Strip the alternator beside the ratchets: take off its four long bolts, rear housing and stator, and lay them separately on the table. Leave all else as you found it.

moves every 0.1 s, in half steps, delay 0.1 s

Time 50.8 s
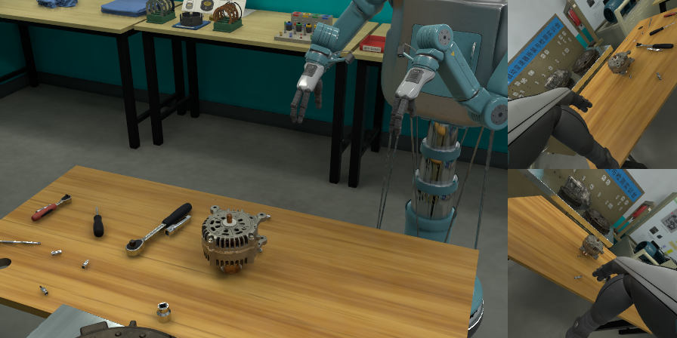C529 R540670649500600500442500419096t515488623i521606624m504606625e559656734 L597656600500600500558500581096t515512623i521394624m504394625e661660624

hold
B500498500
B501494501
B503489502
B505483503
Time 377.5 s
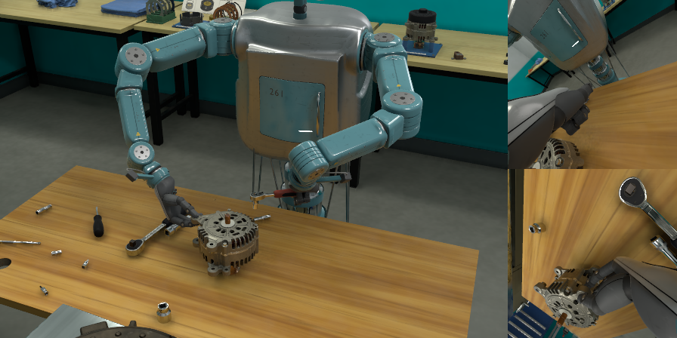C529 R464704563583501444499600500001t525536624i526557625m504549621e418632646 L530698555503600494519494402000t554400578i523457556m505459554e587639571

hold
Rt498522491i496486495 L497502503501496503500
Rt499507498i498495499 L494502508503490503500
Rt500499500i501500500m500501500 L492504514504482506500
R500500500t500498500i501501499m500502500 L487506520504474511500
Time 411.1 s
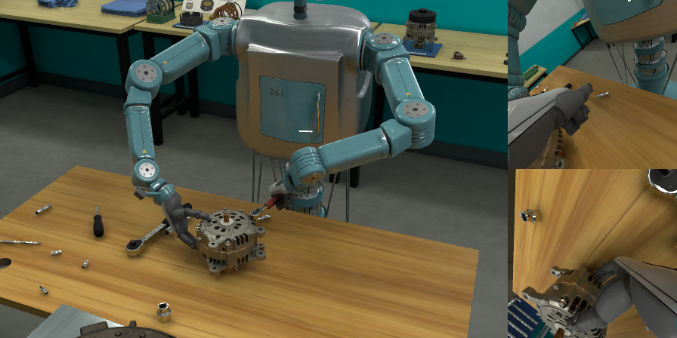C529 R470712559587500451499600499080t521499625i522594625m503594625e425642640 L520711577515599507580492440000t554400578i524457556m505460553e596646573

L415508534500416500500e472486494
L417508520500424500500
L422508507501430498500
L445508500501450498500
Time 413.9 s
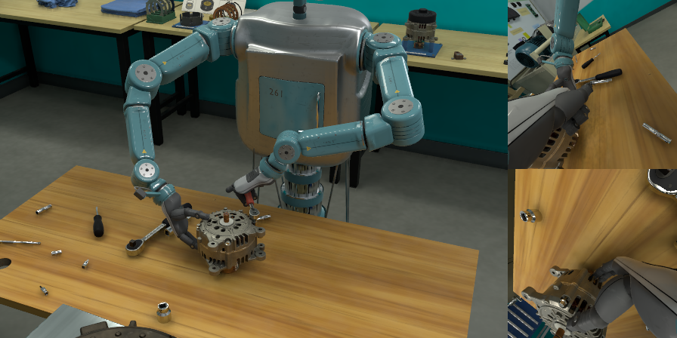C529 R470712559587500451499600499080t520499625i522594625m503594625e424642640 L499711584506599514599493507000t554400578i524457556m505460553e589644572

L577504484505576498500
L583504472505584498500e529530509
L586504455505594498500
L583504437505602498500
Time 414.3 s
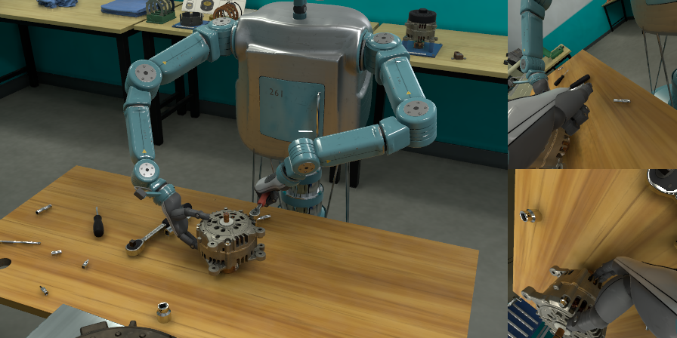C529 R470712559587500451499600499080t521499625i522594625m503594625e424642640 L516711580513599509589493455000t554400578i524457556m505460553e597645572

L572502423506604496500
L556500414506602496500
L538500416506590496500
L521500439504564495500
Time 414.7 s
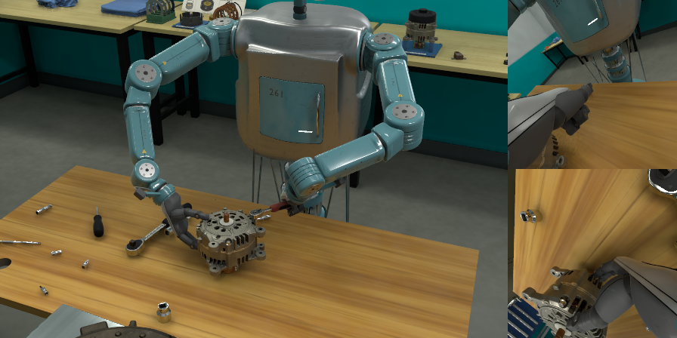C529 R470712559587500451499600499080t521499625i522594625m503594625e424642640 L530711564516599500537494407000t554400578i524457556m505460553e589647573

L503500493502510496500e478490499
L487502543499460497500
L468502576499424497500
L447502584499406497500
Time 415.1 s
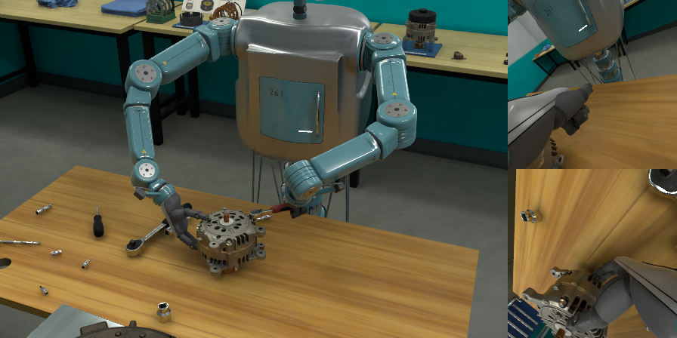C529 R470712559587500451499600499080t521499625i522594625m503594625e425642640 L529712565516599501540494409000t554400578i524457556m505460553e585646572

L430502578499400497500e551504503
L417504563499400497500e522496501
L414504545501408498500e493490497
L414506529500416500500
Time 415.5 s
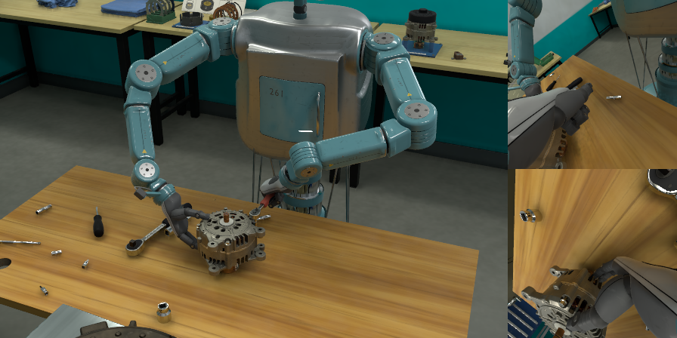C529 R470712559587500451499600499080t521499625i522594625m503594625e424642640 L514711581513599510590492458000t554400578i524457556m505460553e597647573

L416506515500422500500
L422506502501428498500
L458506496501462498500
L515506496501516498500
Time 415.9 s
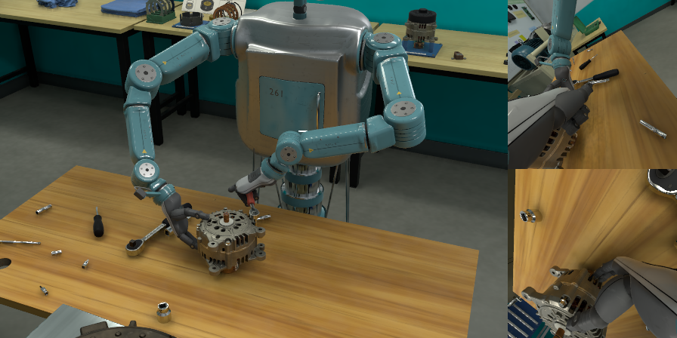C529 R470712559587500451499600499080t521499625i522594625m503594625e424642640 L498712584505599515599493511000t554400578i524457556m505460553e590645572

L562506493501558498500
L579502485503576497500
L580502473503582497500
L584502459505590498500
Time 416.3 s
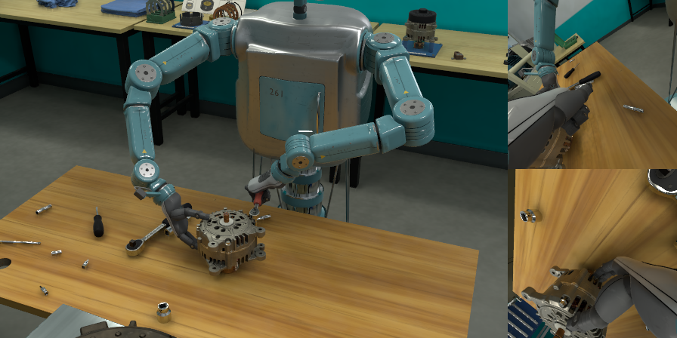C529 R470712559587500451499600499080t521499625i522594625m503594625e424642640 L510712583511599511596493473000t554400578i524457556m505460553e595644572

L585502442505598498500
L577502425505604498500
L563500414506604496500e418494496
L545500415506594496500e400490499
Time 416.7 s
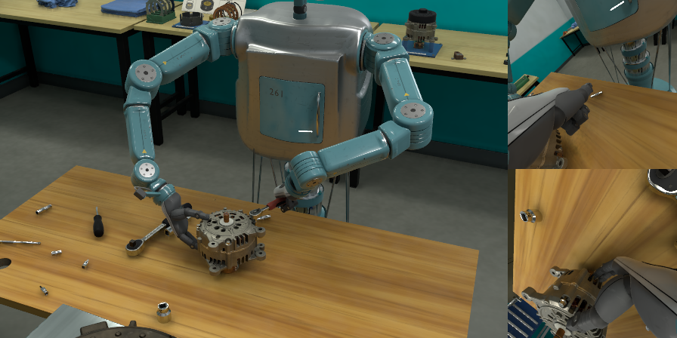C529 R470712559587500451499600499080t521499625i522594625m503594625e424642640 L527712570515599503557494418000t554400578i524457556m505460553e595646573

L527498426506576496500e398492507
Rt505556489 L509500475503528497500e457498503
L493500530500474496500e528502497
L476502568497432497500e572506495
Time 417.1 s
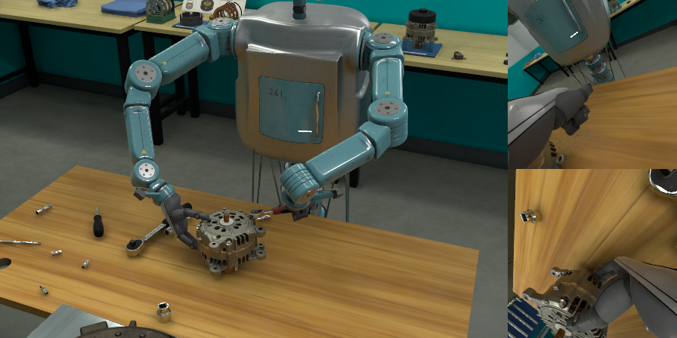C529 R470712559587500451499600499080t521499625i522594625m503594625e425642640 L531712560516599499525495403000t554400578i524457556m505460553e580645573

L454500582499410497500e577506500
L435500581501402498500e558504502
L421502570501400498500e530498501
L415504552500406500500e501492498
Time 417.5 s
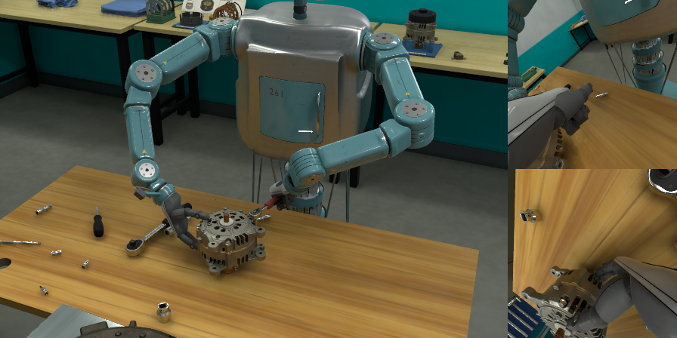C529 R470712559587500451499600499080t521499625i522594625m503594625e425642640 L520711577515599507578493438000t554400578i524457556m505460553e596646573

L417504533500416500500
L417504518501422498500
L422506507501428498500
L439506499500444500500
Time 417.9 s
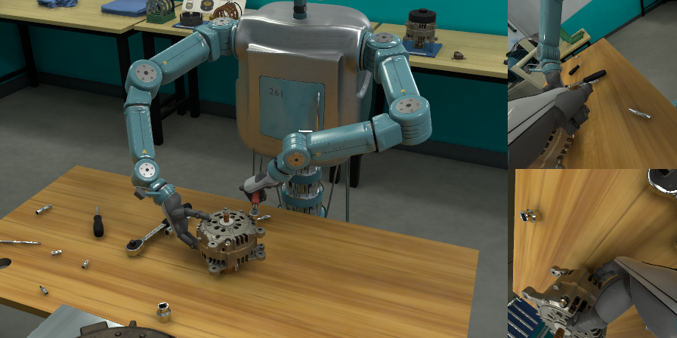C529 R470712559587500451499600499080t521499625i522594625m503594625e425642640 L503712584508599513600492495000t554400578i524457556m505460553e593643572

L493506497501494498500
L544504496503542497500
L575504490503570497500
L579504481503578497500
